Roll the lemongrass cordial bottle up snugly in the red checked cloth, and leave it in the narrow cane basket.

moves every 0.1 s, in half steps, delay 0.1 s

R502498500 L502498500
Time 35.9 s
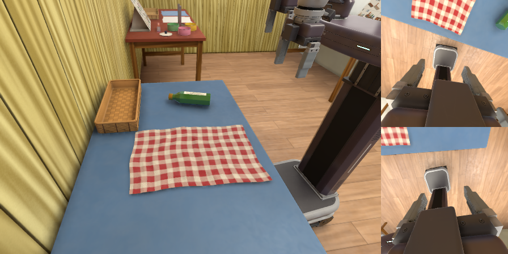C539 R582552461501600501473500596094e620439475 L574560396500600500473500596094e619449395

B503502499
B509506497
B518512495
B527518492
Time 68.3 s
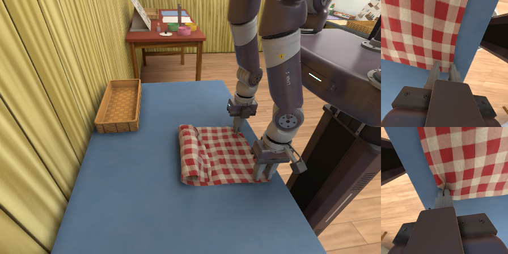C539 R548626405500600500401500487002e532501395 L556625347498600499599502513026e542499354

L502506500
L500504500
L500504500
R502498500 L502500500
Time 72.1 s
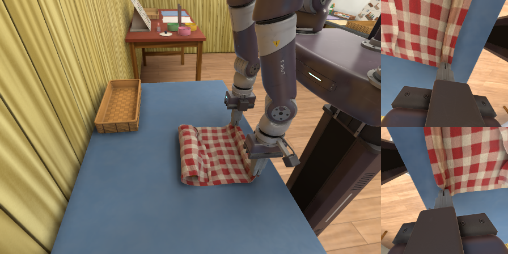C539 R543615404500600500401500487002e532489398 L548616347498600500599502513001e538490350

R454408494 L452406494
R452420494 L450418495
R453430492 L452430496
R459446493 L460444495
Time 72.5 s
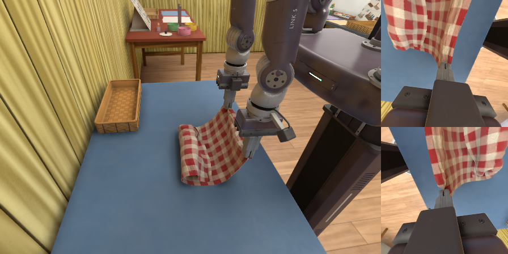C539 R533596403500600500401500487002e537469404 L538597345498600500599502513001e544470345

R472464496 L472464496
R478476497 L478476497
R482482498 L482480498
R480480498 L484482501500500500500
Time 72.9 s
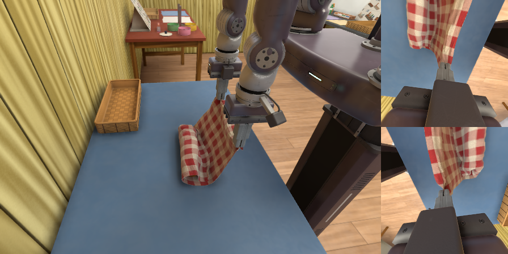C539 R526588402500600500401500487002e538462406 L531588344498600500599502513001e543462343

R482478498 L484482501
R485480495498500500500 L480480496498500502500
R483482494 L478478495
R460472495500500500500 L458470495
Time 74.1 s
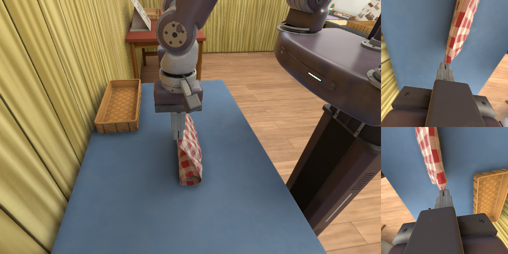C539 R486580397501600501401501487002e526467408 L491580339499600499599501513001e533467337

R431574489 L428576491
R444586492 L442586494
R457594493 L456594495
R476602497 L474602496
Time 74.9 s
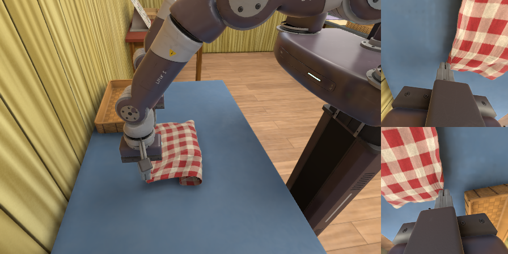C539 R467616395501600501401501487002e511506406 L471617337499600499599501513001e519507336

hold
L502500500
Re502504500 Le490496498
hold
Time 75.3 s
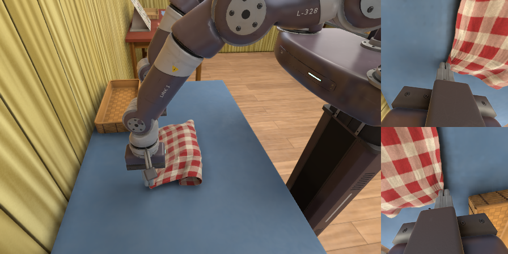C539 R469622395500600500401500487002e511510405 L472622337498600499599502513001e519511336

L504500499
hold
hold
R498498500500500500512 L496496499500500500513
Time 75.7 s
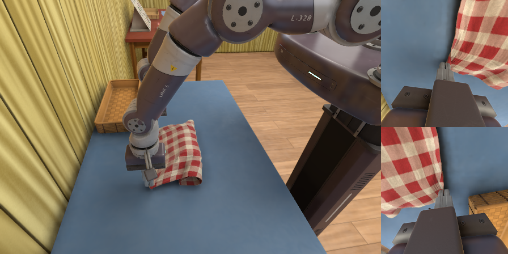C539 R469622395500600500401500487002e511510406 L472622337498600499599502513001e517510336

R492498500500500500524 L492496498500500500525
R488496499 L488496497
R488490497 L490492500
R498474500 L494472501
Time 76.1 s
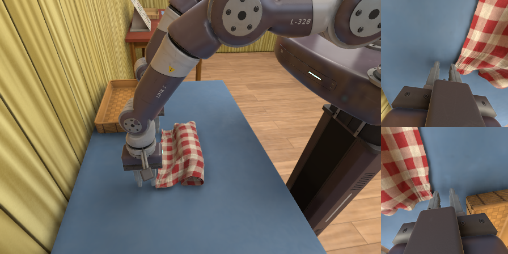C539 R466621395500600500401500487026e511511406 L470622337498600499599502513026e517511336

R508454500 L502450498
R522434494 L511428488
R536426485500500500524 L520416476500500500511
R554442467 L534422454
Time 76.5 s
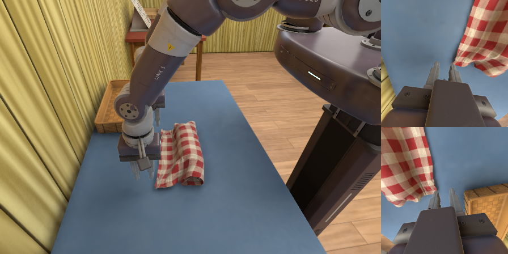C539 R469611394500600500401500487029e512502405 L471610335498600499599502513029e518502336

R570468450500500500525 L548440437500500500510
R578490443 L555454426
R580498442500500498518 L556460422500500498509
R580502444498500498500 L556464422
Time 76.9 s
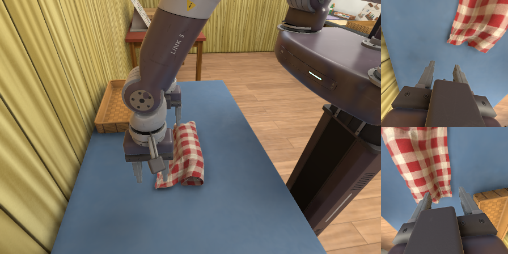C539 R483605384499600501401499487084e518490399 L480598322497600500599503513056e522485328

R575502447498500500507 L553466426500500498504
R558502459 L543474442
R539500472 L531482462498500500500
R521500488 L516490483
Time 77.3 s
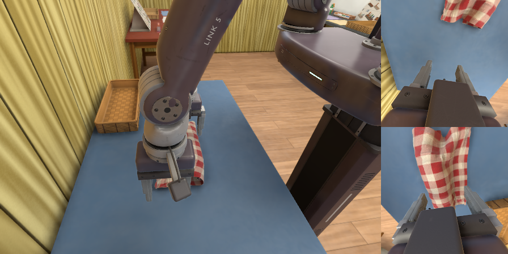C539 R497606373499600500401499487094e525486390 L490592308497600501599503513060e527476317

hold
hold
hold
R502498500
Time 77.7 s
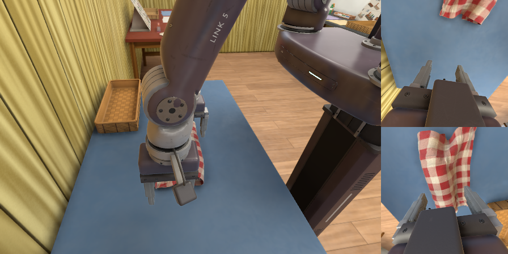C539 R498606372499600500401499487094e526486389 L491591307498600500599502512060e528474316

hold
hold
hold
hold
R514516503
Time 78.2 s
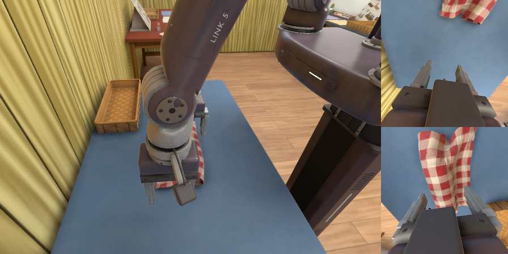C539 R498606372499600500401499487094e526486389 L491591307498600500599502513060e528474316

R524536503 L503496503
R518552504
R507558504
R503554503
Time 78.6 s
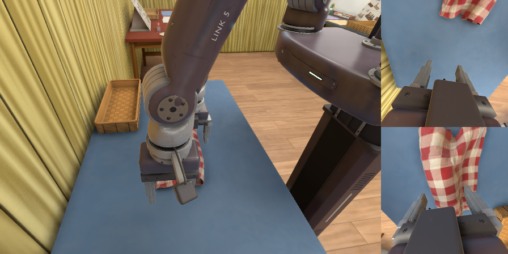C539 R501614373500600500401500487094e526491387 L491591307498600500599502513060e528474316

R502546502
R502526500
R502508500
hold
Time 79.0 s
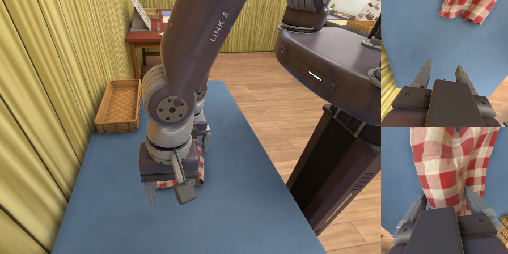C539 R501622372500600500401500487094e524500386 L491591307498600500599502513060e528474316

R502498502500498500460
R502498502500498500460
R502498502500500500460
R503498503500500500490
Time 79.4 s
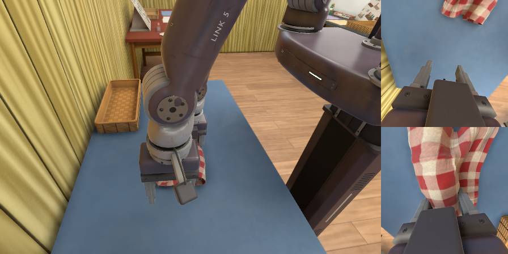C539 R501622372499600500401499487060e524500386 L491591307498600500599502513060e528474316

R503500503500500500490
R503500503500500500490
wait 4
R502476502
R503450503
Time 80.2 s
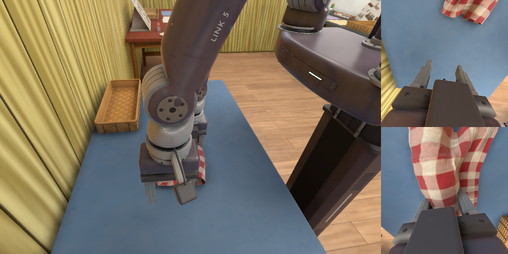C539 R501622373499600500401499487060e524500386 L491591307498600500599502513060e528474316

R498420500
R499398504
R495396523
R490412547
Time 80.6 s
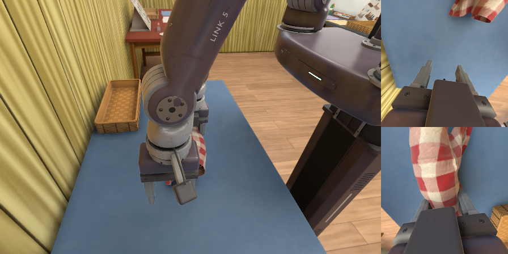C539 R501608373499600500401499487060e527487388 L491591307498600500599502513060e528474316

R484444574
R478472593
R476492601
R476500603
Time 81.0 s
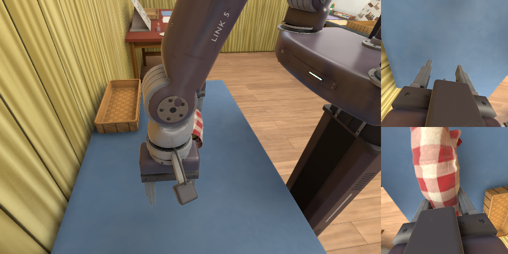C539 R498596387500600499401500487060e527476400 L491591307498600500599502513060e528474316

R478502604502498500500 L502498500
R478500604
R478498602
R476498603
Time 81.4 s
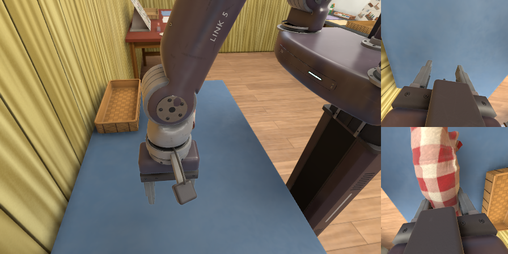C539 R493596408500600499401500486060e522476414 L491591307498600500599502513060e528474316

R476500603
R476500601
R478498600502498502500
R480498592
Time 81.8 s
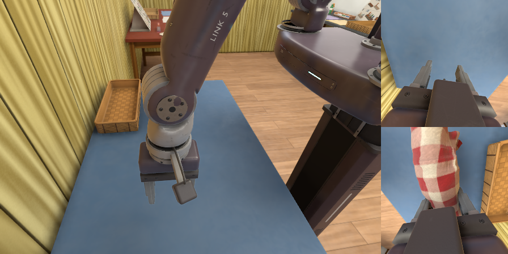C539 R488597430500600499401500486060e520477429 L491591307498600500599502513060e528474316

R485498568
R491496543
R494496519502500500500
hold
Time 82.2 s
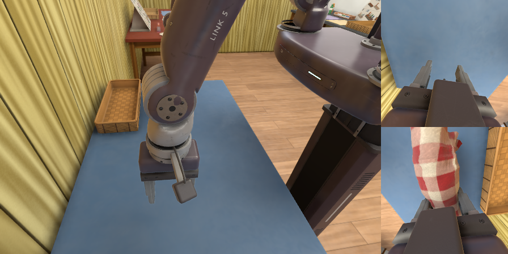C539 R485597445500600499401500485060e519479438 L491591307498600500599502513060e528474316

hold
R502494498
hold
hold
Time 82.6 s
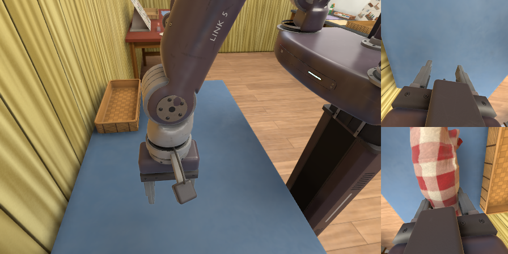C539 R484598446500600500401500485060e519480439 L491591307498600500599502513060e528474316

hold
hold
hold
hold
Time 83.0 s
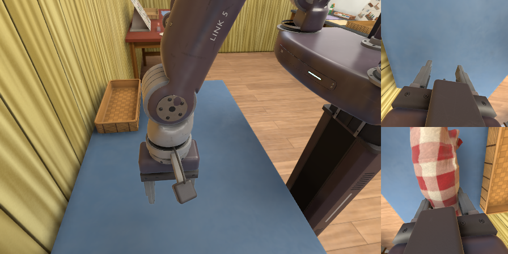C539 R484598446500600500401500485060e519480439 L491591307498600500599502513060e528474316

B502500500
B504499500
B506499500
B506499500
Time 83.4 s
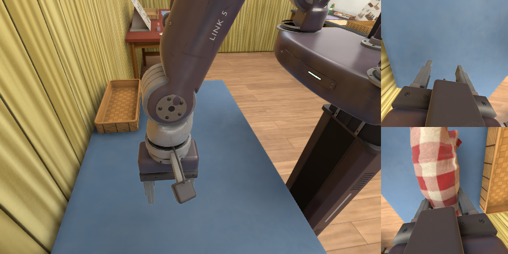C539 R484597446500600500401500485060e518480439 L491591307498600500599502513060e527474316

B508499500
B509499500
B510498500
B509498500
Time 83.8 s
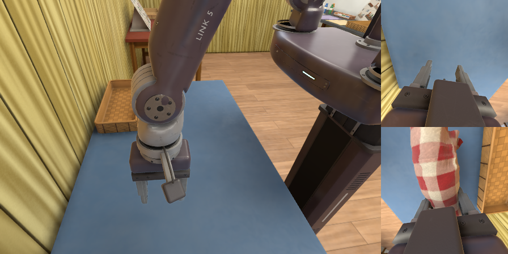C539 R480597446500600500401500485060e515480439 L487591307498600500599502513060e524474316

B510498500
B510499500
B510499500
B510498500
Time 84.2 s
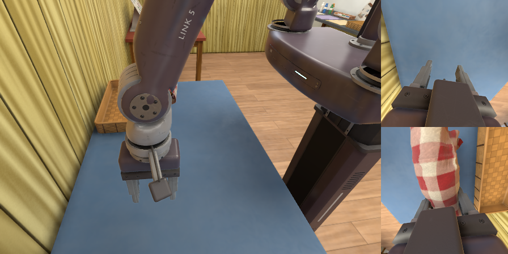C539 R476598446500600500401500485060e511480439 L483591308498600500599502513060e520474317

B509498500
B508499500
B507499500
B506499500
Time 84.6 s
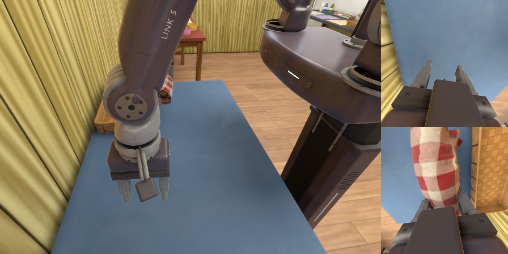C539 R472598446500600500401500485060e507480439 L479591308498600500599502513060e516474317

B504499500
B502500500
hold
B501500500
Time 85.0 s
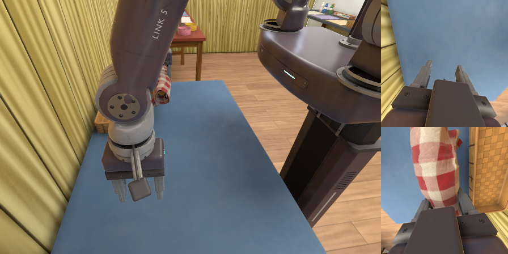C539 R470598446500600500401500485060e505480439 L477591308498600500599502513060e514474317

B503499500
B504499500
L500500500 B505499500
B507499500
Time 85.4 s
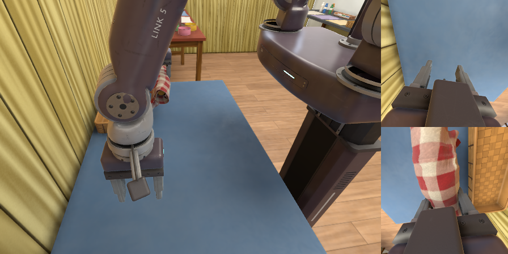C539 R469597446500600500401500485060e504480439 L476591308498600500599502513060e513474317

B508499500
B509499500
B510499500
B510498500
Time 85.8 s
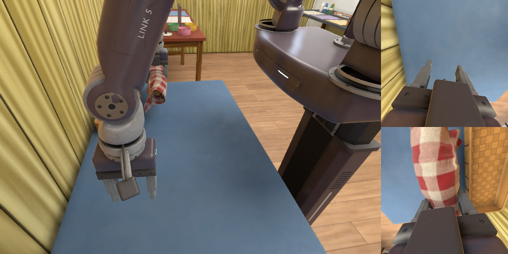C539 R466598446500600500401500485060e501480439 L473591308498600500599502513060e510474317

B510498500
B510498500
B510499500
B509499500
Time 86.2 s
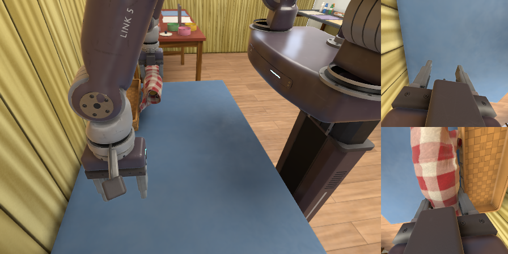C539 R461598446500600500401500485060e496480439 L468591308498600500599502513060e505474317

B508499500
B507498500
B506499499
B505499500
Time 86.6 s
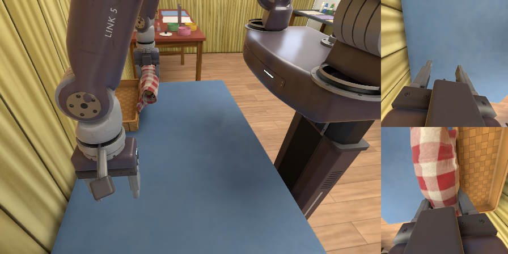C539 R458598446500600500401500485060e493480440 L465591308498600500599502513060e502474317

hold
hold
B502500499
B504500499
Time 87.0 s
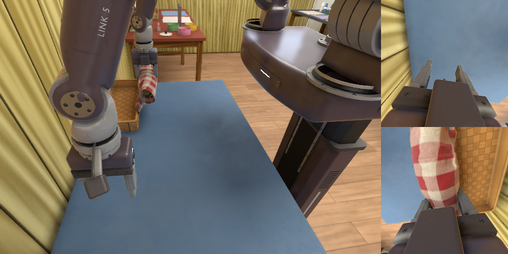C539 R456598447500600500401500485060e491480440 L463591308498600500599502513060e500474317

hold
hold
hold
hold
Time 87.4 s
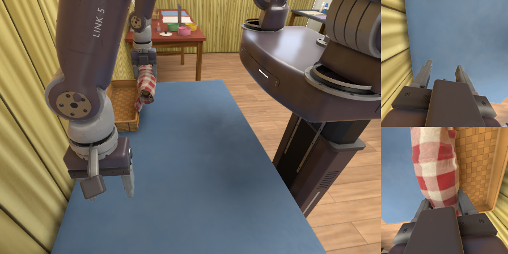C539 R455598447500600500401500485060e490480440 L462591308498600500599502512060e499474317

hold
hold
hold
hold
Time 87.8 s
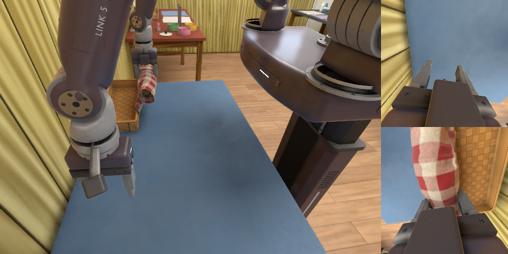C539 R456597447500600500401500485060e490480440 L462591308498600500599502512060e499474317

hold
hold
hold
hold
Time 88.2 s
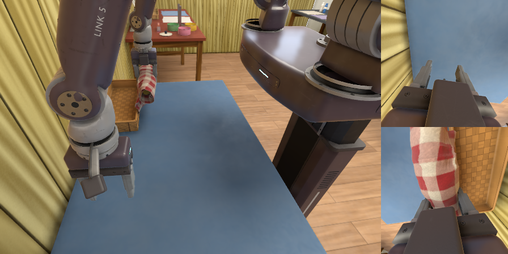C539 R456598447500600500401500485060e490480440 L462591308498600500599502512060e499474317

hold
hold
hold
hold
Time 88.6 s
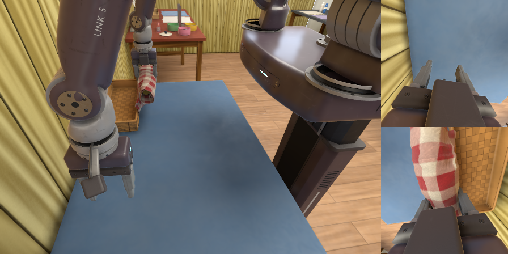C539 R455598447500600500401500485060e490480440 L462591308498600500599502512060e499474317

R484510497
R464526494
R446534492
R437534490
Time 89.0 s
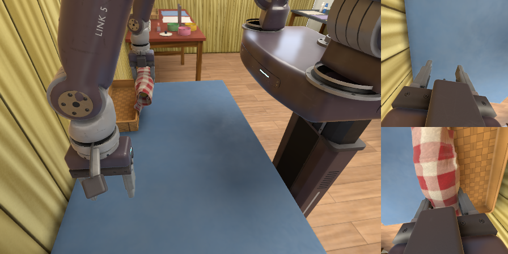C539 R452601446500600500401500485060e488484439 L462591308498600500599502512060e499474317

R433526488
R435514488
R445516490
R457524491
